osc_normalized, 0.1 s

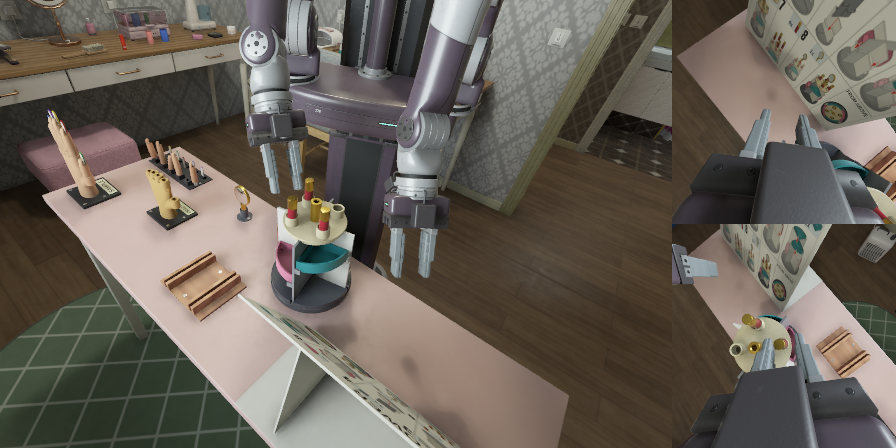R 413 -76 277, 44 32 -84, 60 -80 0, 31. L 477 166 211, 47 16 -87, 30 -95 -1, 38. Base. Camera 871 96 618, -74 -12 -66, -24 97 9

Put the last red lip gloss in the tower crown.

[0.013, -0.133, -0.030, -0.004, 0.004, -0.089, 0.34, 0.073, -0.125, 0.023, -0.006, -0.005, -0.063, 0.20, 0.000, 0.000, 0.000]
